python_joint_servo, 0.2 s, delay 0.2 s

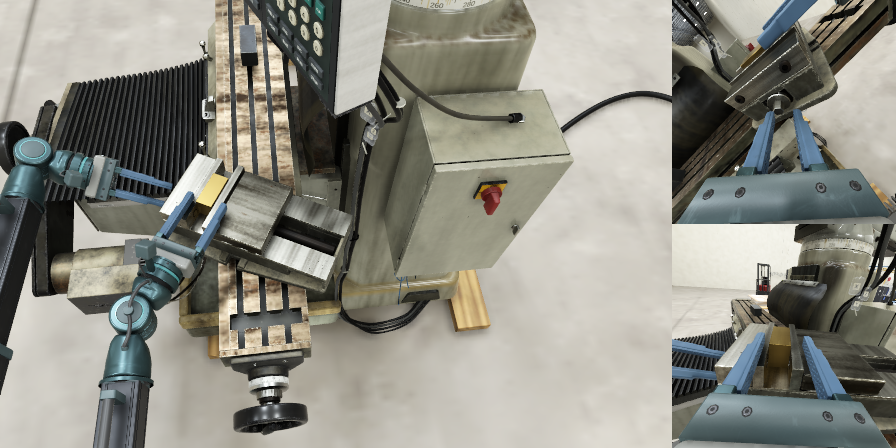R joints -43 169 199 -85 -25 -95, 842 427 104, 95 30 -4, 30 -95 0, 56. L joints 41 232 233 70 -97 52, 830 549 31, 51 -79 -34, -79 -28 -54, 27. Torso joints 726. Camera 584 -29 898, 41 27 -87, 61 -79 5
right.servo_j([-0.749, 0.169, 0.199, -1.484, -0.445, -1.652])
right.gripper.move(0.056)
left.servo_j([0.711, 0.232, 0.233, 1.218, -1.696, 0.915])
left.gripper.move(0.027)
torso.move(0.726)

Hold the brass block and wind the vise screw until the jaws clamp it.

right.servo_j([-0.790, 0.140, 0.169, -1.488, -0.486, -1.647])
left.servo_j([0.756, 0.233, 0.234, 1.215, -1.738, 0.899])
